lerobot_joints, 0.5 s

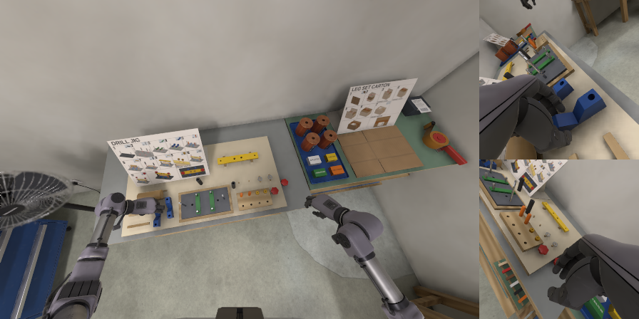R joints -34 41 129 41 -52 -14, 310 -320 188, 0 0 -100, 82 57 0, 22, tips 15 29 124, 22 66 126, 5 65 125, -11 40 66, -27 38 60. L joints -5 38 75 78 -77 -99, 315 439 44, 0 0 -100, -17 98 0, 31, tips 15 -24 124, 23 -70 125, 5 -70 125, -11 -40 66, -27 -38 59. Torso joints 638. Base. Head 0 66. Camera 220 0 928, 41 0 -91, 0 -100 0
{"right_j1.pos": -33.6, "right_j2.pos": 40.6, "right_j3.pos": 129.3, "right_j4.pos": 40.8, "right_j5.pos": -52.2, "right_j6.pos": -13.5, "right_grip.pos": 23, "right_thumb_x.pos": 14.9, "right_thumb_y.pos": 28.7, "right_thumb_z.pos": 124.1, "right_index_x.pos": 22.1, "right_index_y.pos": 65.9, "right_index_z.pos": 125.5, "right_middle_x.pos": 5.0, "right_middle_y.pos": 65.1, "right_middle_z.pos": 125.3, "right_ring_x.pos": -11.3, "right_ring_y.pos": 40.3, "right_ring_z.pos": 66.1, "right_little_x.pos": -27.1, "right_little_y.pos": 37.7, "right_little_z.pos": 59.5, "left_j1.pos": -4.8, "left_j2.pos": 37.6, "left_j3.pos": 75.3, "left_j4.pos": 77.6, "left_j5.pos": -76.7, "left_j6.pos": -99.4, "left_grip.pos": 33, "left_thumb_x.pos": 14.7, "left_thumb_y.pos": -23.8, "left_thumb_z.pos": 124.3, "left_index_x.pos": 22.5, "left_index_y.pos": -70.0, "left_index_z.pos": 125.3, "left_middle_x.pos": 5.0, "left_middle_y.pos": -70.1, "left_middle_z.pos": 125.0, "left_ring_x.pos": -11.3, "left_ring_y.pos": -40.4, "left_ring_z.pos": 65.7, "left_little_x.pos": -27.1, "left_little_y.pos": -37.9, "left_little_z.pos": 59.1, "t1.pos": 637.6, "forward.pos": 0.0, "left.pos": 0.0, "turn_left.pos": 0.0, "pan.pos": 0.0, "tilt.pos": 65.8}

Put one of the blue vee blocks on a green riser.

{"right_j1.pos": -33.6, "right_j2.pos": 40.6, "right_j3.pos": 129.3, "right_j4.pos": 40.9, "right_j5.pos": -52.2, "right_j6.pos": -13.5, "right_grip.pos": 22, "right_thumb_x.pos": 15.0, "right_thumb_y.pos": 29.4, "right_thumb_z.pos": 124.1, "right_index_x.pos": 22.6, "right_index_y.pos": 66.7, "right_index_z.pos": 125.3, "right_middle_x.pos": 5.0, "right_middle_y.pos": 65.0, "right_middle_z.pos": 125.1, "right_ring_x.pos": -11.4, "right_ring_y.pos": 40.3, "right_ring_z.pos": 65.8, "right_little_x.pos": -27.3, "right_little_y.pos": 37.5, "right_little_z.pos": 58.9, "left_j1.pos": -4.2, "left_j2.pos": 36.8, "left_j3.pos": 74.0, "left_j4.pos": 76.8, "left_j5.pos": -76.6, "left_j6.pos": -100.3, "left_grip.pos": 16, "left_thumb_x.pos": 14.7, "left_thumb_y.pos": -31.5, "left_thumb_z.pos": 124.3, "left_index_x.pos": 22.1, "left_index_y.pos": -60.8, "left_index_z.pos": 125.3, "left_middle_x.pos": 5.0, "left_middle_y.pos": -61.0, "left_middle_z.pos": 125.1, "left_ring_x.pos": -11.5, "left_ring_y.pos": -40.5, "left_ring_z.pos": 65.4, "left_little_x.pos": -27.3, "left_little_y.pos": -37.9, "left_little_z.pos": 58.5, "t1.pos": 637.6, "forward.pos": -0.1, "left.pos": 0.2, "turn_left.pos": 0.0, "pan.pos": 0.0, "tilt.pos": 65.9}
